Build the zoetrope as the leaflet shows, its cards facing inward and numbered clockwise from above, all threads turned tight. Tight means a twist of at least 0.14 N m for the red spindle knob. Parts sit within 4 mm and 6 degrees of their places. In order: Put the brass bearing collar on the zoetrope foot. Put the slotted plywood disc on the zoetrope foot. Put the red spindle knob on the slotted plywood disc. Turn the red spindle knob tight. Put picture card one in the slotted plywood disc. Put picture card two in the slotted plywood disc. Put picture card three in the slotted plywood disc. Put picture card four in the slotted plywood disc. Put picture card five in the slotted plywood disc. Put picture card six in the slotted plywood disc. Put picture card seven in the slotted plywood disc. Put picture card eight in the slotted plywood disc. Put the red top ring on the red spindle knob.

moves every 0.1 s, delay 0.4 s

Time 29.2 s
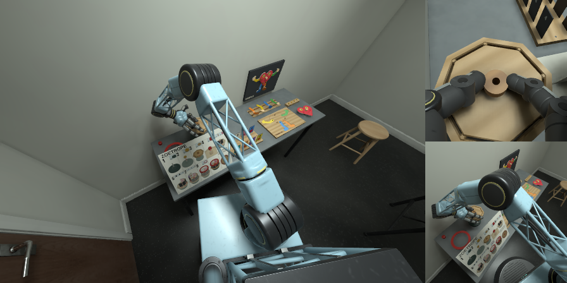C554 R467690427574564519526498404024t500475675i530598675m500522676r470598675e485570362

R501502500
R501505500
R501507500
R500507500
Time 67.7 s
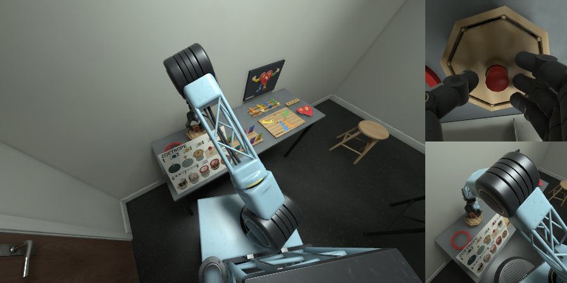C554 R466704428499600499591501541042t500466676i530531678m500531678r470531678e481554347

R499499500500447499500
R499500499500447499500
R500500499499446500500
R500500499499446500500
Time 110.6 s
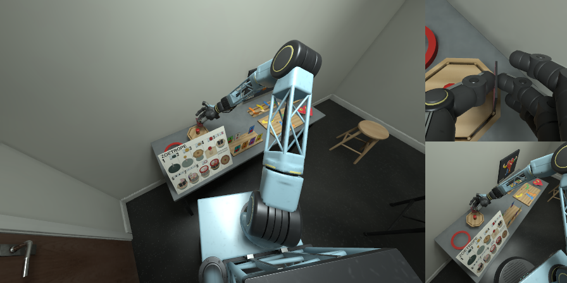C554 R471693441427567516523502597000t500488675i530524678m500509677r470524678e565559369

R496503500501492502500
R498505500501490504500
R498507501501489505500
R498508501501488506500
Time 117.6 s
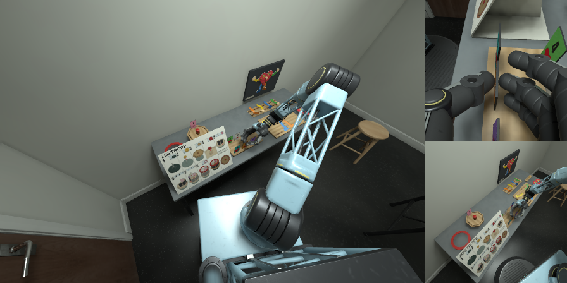C554 R558708399430557458449500586002t500487675i530523678m500512677r470522678e601573363

Rt500508497m500485493
Rt500509496m500484492
Rt500511494
hold
R500499500
R500494500
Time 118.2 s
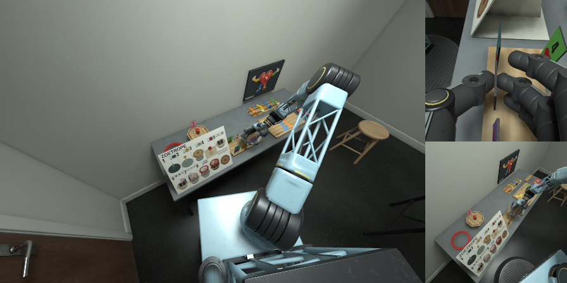C554 R558708399430557458449500586000t500488676i530523678m500509677r470522678e601573363

R500488500
R500484500
R499481502
R497475507500501500500
R493468513500503500500
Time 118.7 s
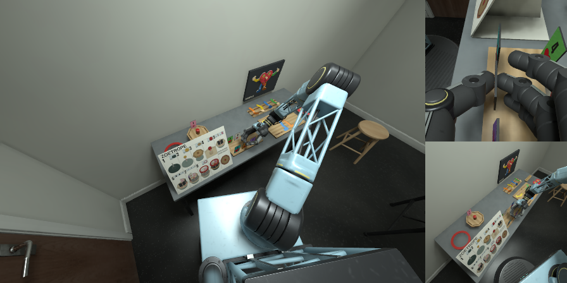C554 R558708398430557458449500586000t500488675i530523678m500509677r470522678e601572362

R486463521500505500500
R480462527500507499500
R472465530500510499500
R464470528500512499500
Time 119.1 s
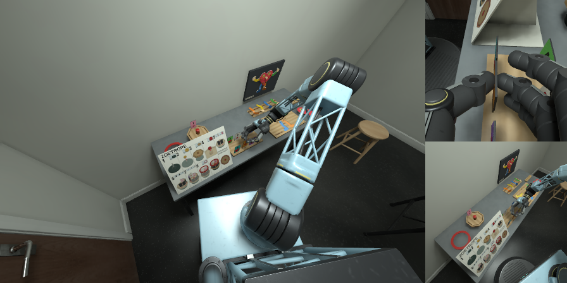C554 R557700400429558459450500586000t500488675i530523678m500509677r470522678e600567360

R458478525501513499500
R454486524501514499500
R451493523501514499500e478487500
R450498523500513498500e477491503
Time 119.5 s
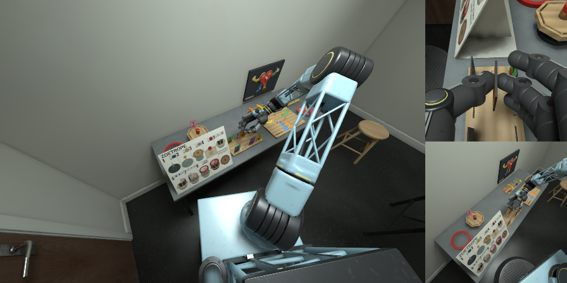C554 R550685410427559466458501591000t500488675i530523678m500509677r470522678e594558357

R450502523500513498500e479494505
R451505523501513499500
R451507524501513499500
R450508523501513498500
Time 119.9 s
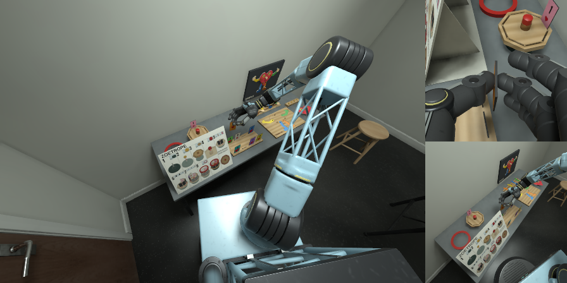C554 R531678421423560480476501597000t500488675i530523678m500509677r470522678e586551356

R450508522500513498500
R450509521500513498500
R449510521501513498500
R450511520501513498500
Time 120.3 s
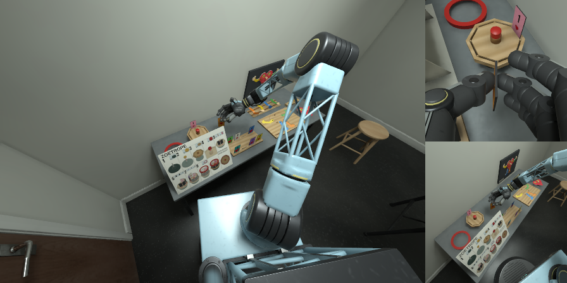C554 R511679431422562493493502600000t500488675i530523678m500509677r470522678e578551359

R455512515500511499500
R462515510500508499500
R475516501501505499500e491510509
R486515493501503500500e499507505
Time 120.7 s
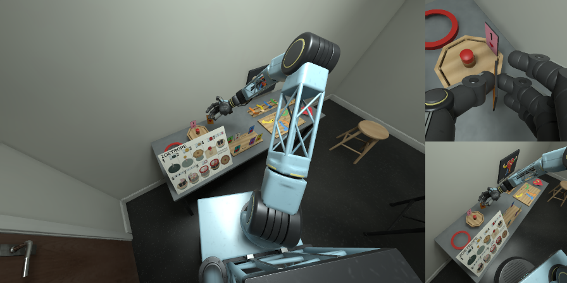C554 R490683440424565506510502599000t500488675i530523678m500509677r470522678e569552363

R495510492e503505503
Re503503501
hold
hold
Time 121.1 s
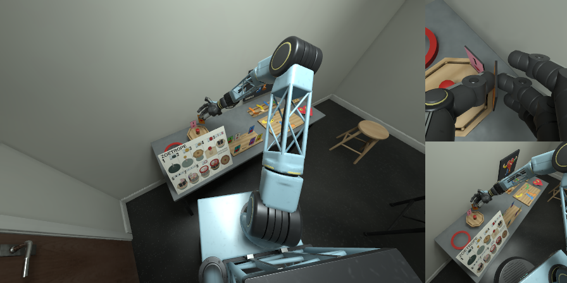C554 R475688445426566514521503598000t500488675i530523678m500509677r470522678e562556367

R497500498501501499500
R494501496502502498500
R495501495
R498502496
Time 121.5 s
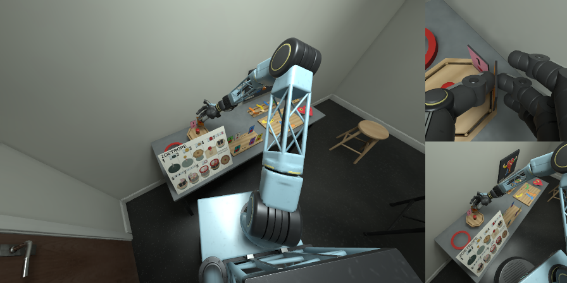C554 R473691443426565516523502597000t500488675i530523678m500509677r470522678e563557368

R501503499
R500504500
R500504500
R500503500
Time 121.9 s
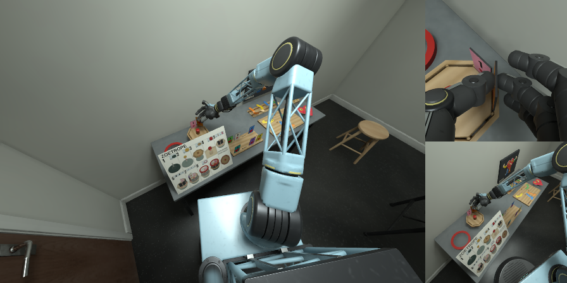C554 R471691442427566518525500597000t500488675i530523678m500509677r470522678e563556367

R499502500
R498501501
R497501501500497500500
R496501501500494500500
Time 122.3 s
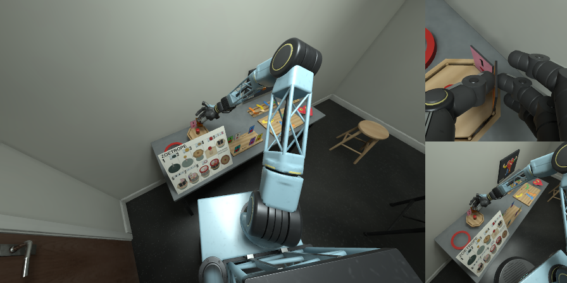C554 R471692441428566519525500597000t500488675i530523678m500509677r470522678e564557368

R495502501501492501500
R496503501501492502500
R498505500501491503500
R499507500501490505500
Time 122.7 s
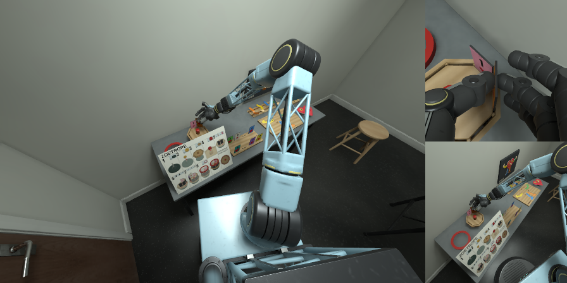C554 R471693442427566518523500597000t500488675i530523678m500509677r470522678e563558369

R497508500501488506500
R497508501501486506500
R493504501500484504500
R490501501500483502500
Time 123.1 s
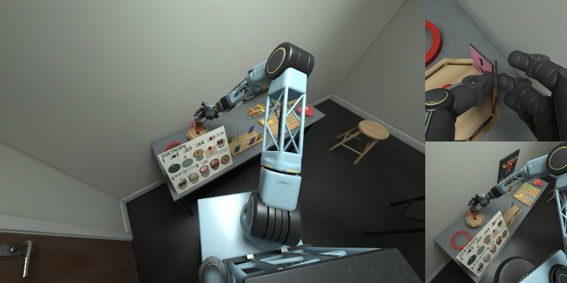C554 R469694442424564510512499599000t500488675i530523678m500509677r470522678e561562371

R488500500500482500500
R489500500500482500500
R489500499499482500500
R489500499499483500500
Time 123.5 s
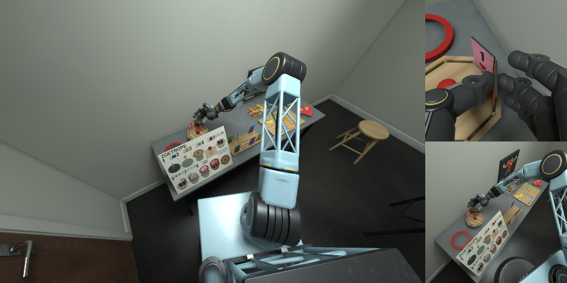C554 R468697442419558495492498600000t500488675i530523678m500509677r470522678e561571377

R491500498500486500500
R493500498500489500500
R496500498500493500500
hold
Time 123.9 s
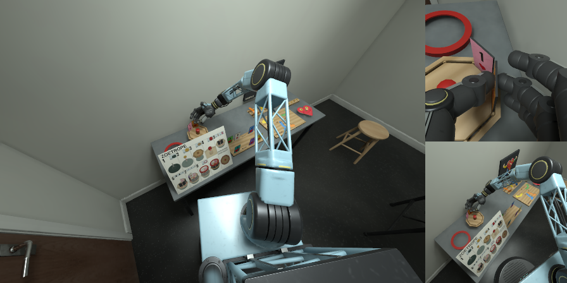C554 R463697441423558474467498594000t500488675i530523678m500509677r470522678e552578381

hold
hold
Rt500501500m500498499
Rm500499500
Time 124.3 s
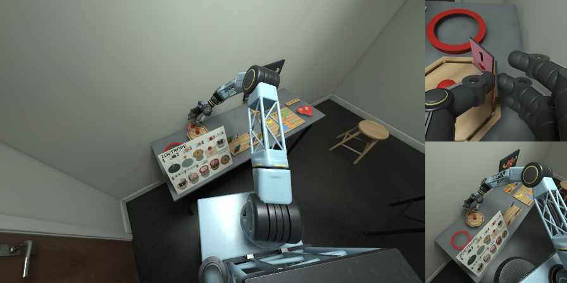C554 R460697440428558462453498588000t500488675i530523678m500509677r470522678e546584384

Rt500499500m500499500
Ri500501500m500499500r500501500
Ri500502500m500500499r500502500
Rt500499499m500501499
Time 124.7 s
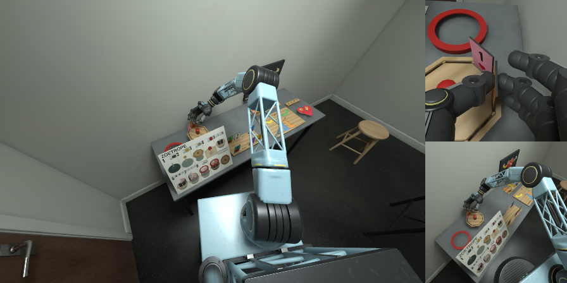C554 R460697440428558462452498588000t500488675i530523678m500509677r470522678e546584384

Rt500497499i500504500m500503499r500504500
Rt500490500i500507500m500510500r500507500
Rt500486500i500508500m500514501r500508500
Rt500489501i500505500
Ri500501500r500502500
Ri500499500r500499500
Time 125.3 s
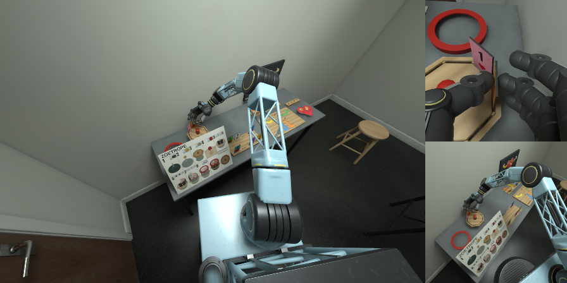C554 R460697440428558462452498588003t500486675i530525678m500512677r470524678e546584384

R500498500i500498500r500498500
R500489500t500499500i500497500r500497500
R501478501i500497500r500497500
R504469502i500497500r500497500
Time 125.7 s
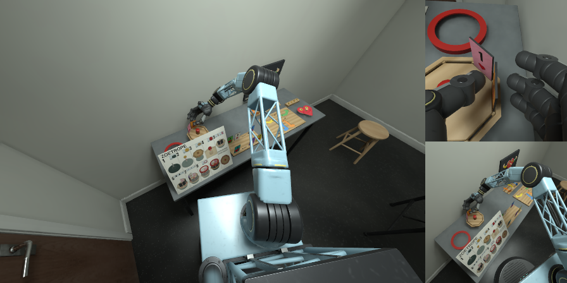C554 R460697440428558462452498588028t500474676i530532678m500525678r470532678e546584384

R509467504i500497500r500497500
R520470507
R532474510r500498500
R544482508e518491495
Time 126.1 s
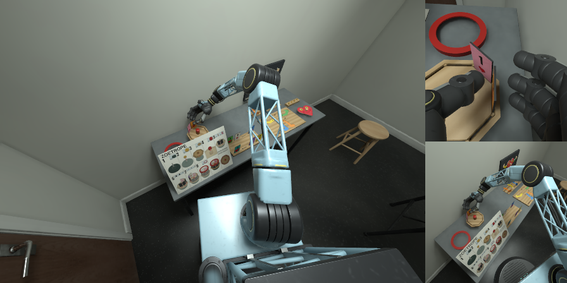C554 R460693440428558462452498588029t500473676i530529678m500525678r470529678e546581383

R551489504
R554497496499499500500
R556502491
R555505487
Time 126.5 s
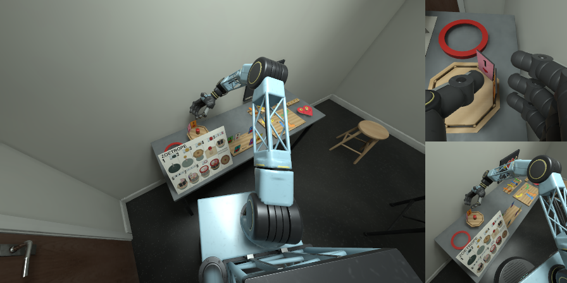C554 R468681443428558462452498588030t500473676i530526678m500525678r470526678e550574380

R553506485
R553507484
R553507485499499500500
R554507486
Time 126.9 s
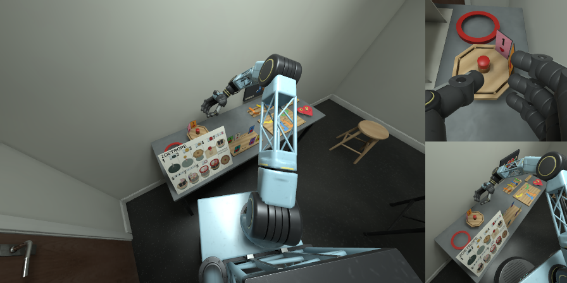C554 R490678442428558461452499588030t500472676i530526678m500525678r470526678e560571377

R554507487
R554507487e521501494
R554506488
R553506488499498499500
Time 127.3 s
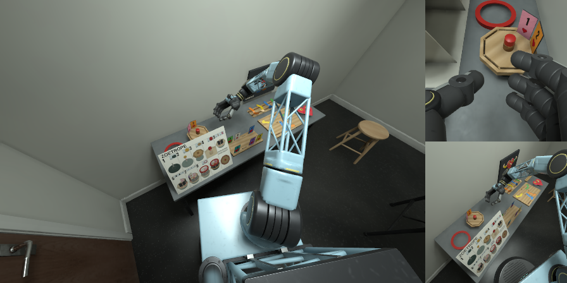C554 R509681437428558461452498588030t500472676i530526678m500525678r470526678e572569373

R554507488
R554508487
R553509486
R553510485
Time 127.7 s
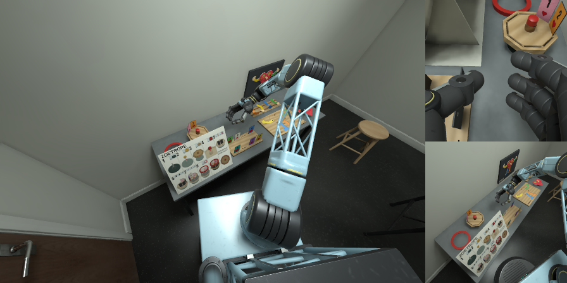C554 R534684431428558461451499587030t500472676i530526678m500525678r470526678e582569370

R552512486
R551515486499499500500
R549517485
R543522486
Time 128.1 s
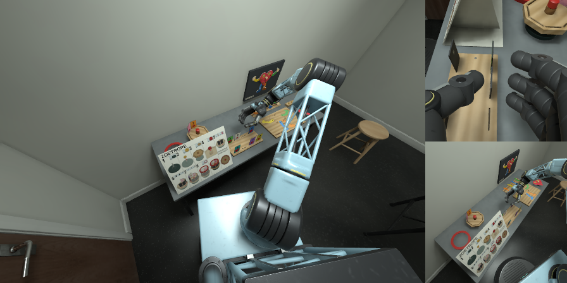C554 R557687425429558460450499587030t500472676i530526678m500525678r470526678e592571367

R535524489
R520526493
R508524498
R501522499
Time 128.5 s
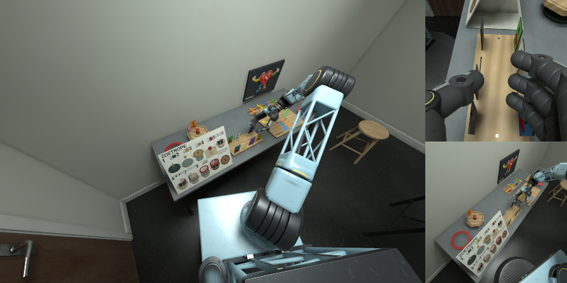C554 R575692420429557459450500586030t500472676i530526678m500525678r470526678e602577364

R500520500
R500512500
hold
R499500500
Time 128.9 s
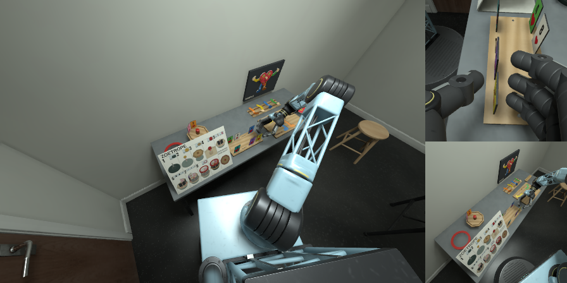C554 R588703416429557459450500586030t500472676i530526678m500525678r470526678e608585365

hold
hold
hold
Rt500517499m500490500
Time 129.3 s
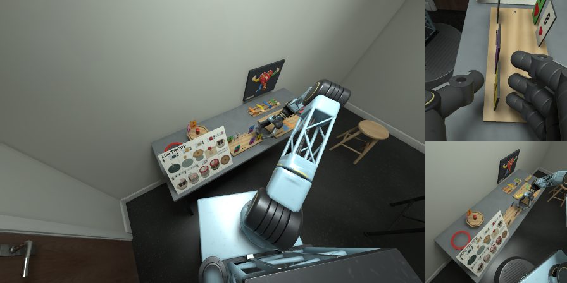C554 R588708416429557459449500586030t500472676i530526678m500525678r470526678e608589366

hold
Rm500489499
Rm500488498
Rm500490498
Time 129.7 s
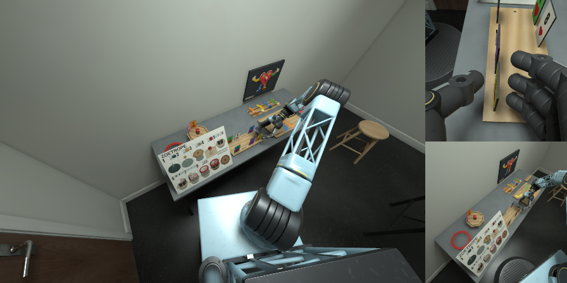C554 R588708416429557459449500586029t500473676i530526678m500525678r470526678e608589366

hold
Rt500502499m500489496
Rt500504499m500485494
Rt500505498m500484493
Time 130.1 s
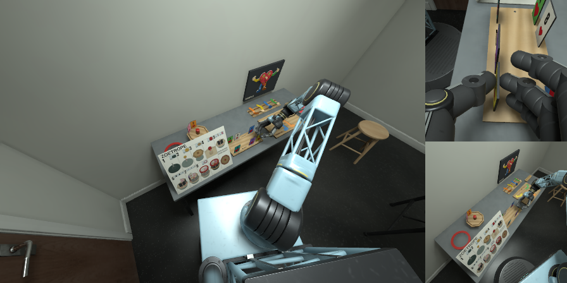C554 R588708416429557459449500586002t500488675i530526678m500514677r470526678e608589366

Rt500507498m500484492
Rt500509497m500484492
Rt500511496
R500499499
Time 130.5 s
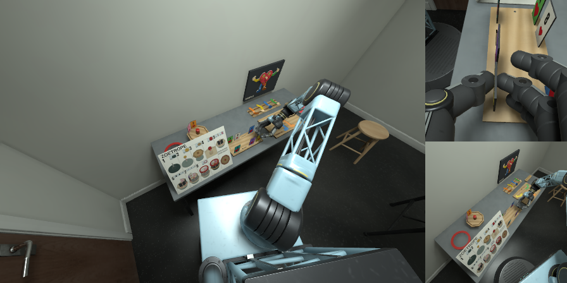C554 R588708416429557459449500586000t500487676i530526678m500509677r470526678e608589366

R500494499
R500488500
R500484501
R500482502
R498476506500501500500
R493470510500503500500
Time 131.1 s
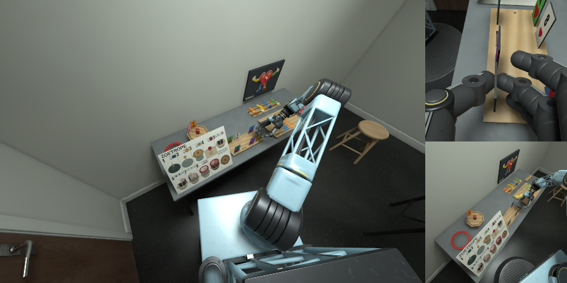C554 R588708416429557459450500586000t500488676i530526678m500509677r470526678e608588366

R483465516500506499500
R473465519501508499500e484471495
R463470517501510499500
R455476512500511499500
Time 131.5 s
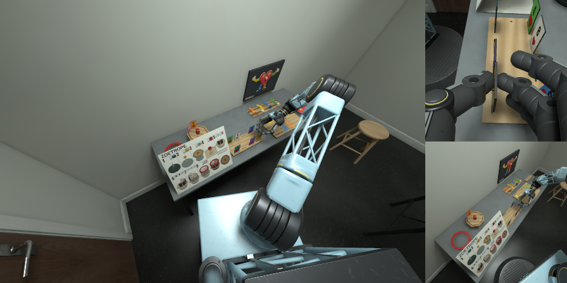C554 R587699418429558459450500587000t500488676i530526678m500509677r470526678e607583364

R451482507500512499500
R448487506501511499500
R446492506501510499500
R446495508500510499500
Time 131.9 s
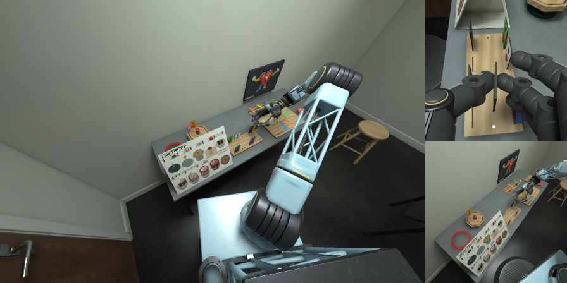C554 R575685425426559469461500592000t500488676i530526678m500509677r470526678e602572362

R448497509500510499500
R447499511501510499500
R447501512501510499500
R447502513500510499500e477490503
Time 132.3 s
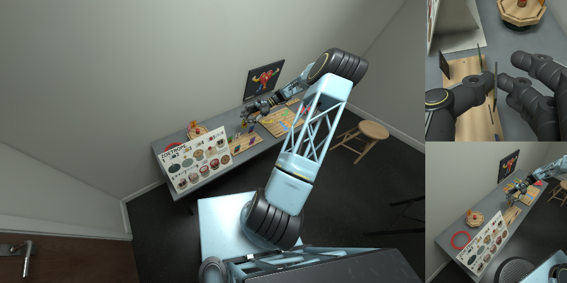C554 R553681428423561480475501597000t500488676i530526678m500509677r470526678e594560359

R448503514500511499500
R448504513500510499500
R448504512501510498500
R447503512501510498500
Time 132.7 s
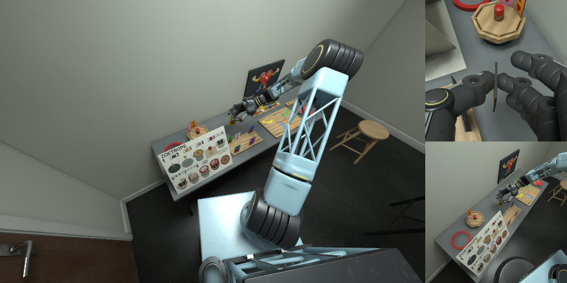C554 R534680432422562489487501599000t500488676i530526678m500509677r470526678e586555359

R446503511500511499500
R447504511500511499500
R447506511500510499500
R448506510501509499500e476502508
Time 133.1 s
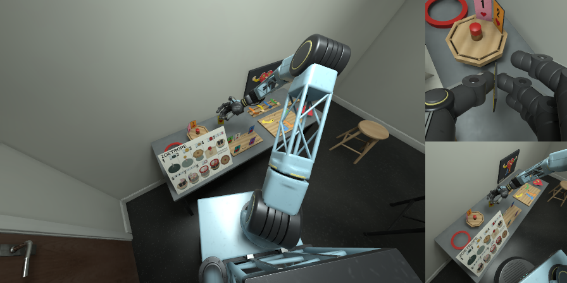C554 R509682438423564501503501600000t500488676i530526678m500509677r470526678e576552361

R452509507501507499500e478505508
R460511503501506499500
R473514496
R485514491500502500500
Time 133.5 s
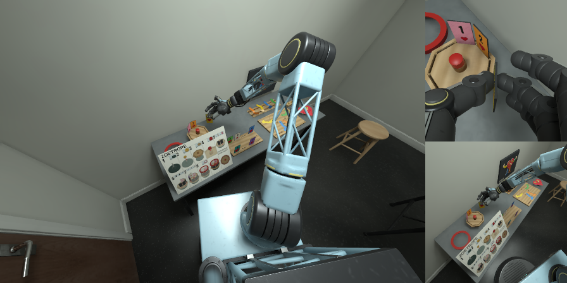C554 R488684443425565511517502599000t500488676i530526678m500509677r470526678e567552363

R495509493
R499503497
hold
hold
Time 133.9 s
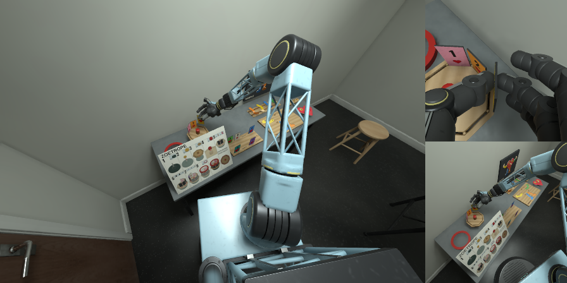C554 R473689443426566517523502597000t500488676i530526678m500509677r470526678e560554366

R499501500500500499500
R497502500501500499500
R497502499
R499503498
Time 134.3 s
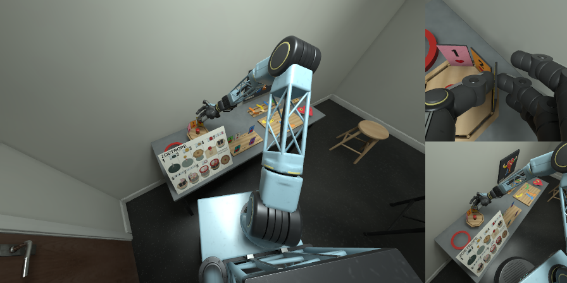C554 R472690442427566517524502597000t500488676i530526678m500509677r470526678e561555367

R500503499
R500504499
R500504500
R500503500
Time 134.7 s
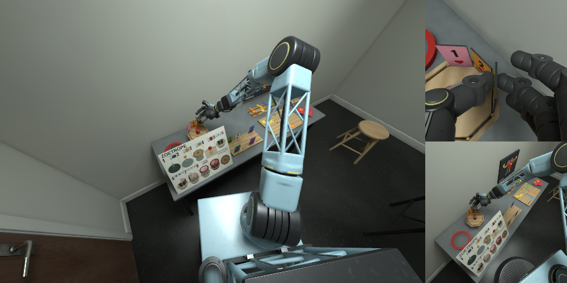C554 R471691442427566518524501597000t500488676i530526678m500509677r470526678e561556367

R499502500
R498502500
R496501501500497500500
R495500502500494500500
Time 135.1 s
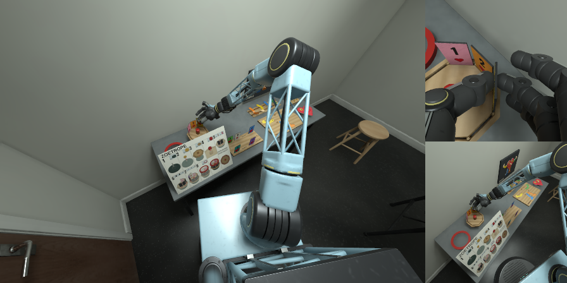C554 R471692441427566518524501597000t500488676i530526678m500509677r470526678e562557368

R496501501500492500500
R497503500501492502500
R498505500501491504500
R499507501501490505500
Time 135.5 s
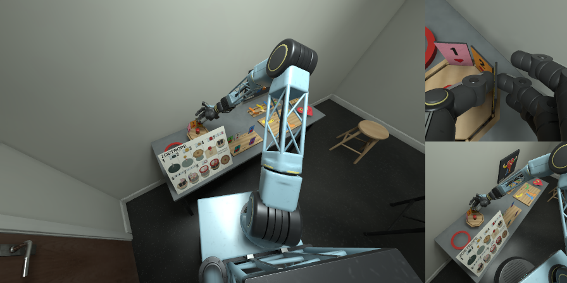C554 R470693442427566516522501598000t500488676i530526678m500509677r470526678e561558369

R497508501501487506500
R495508500501486506500
R493505501500484504500
R490501500500483501500
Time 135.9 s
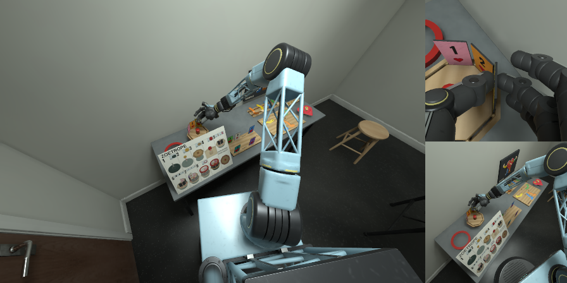C554 R469695442423563507509500600000t500488676i530526678m500509677r470525678e559561372

R488500500500482500500
R488500499500481500500
R489500499499481500500
R489499498500482500500
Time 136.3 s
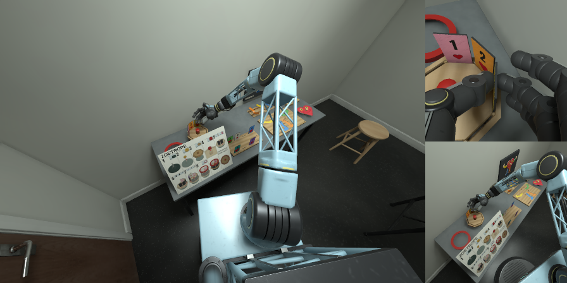C554 R467697442419558494492499600000t500488676i530526678m500509677r470525678e558571377

R490500498500485500500
R493500498500488500500
hold
R498500499500498500500
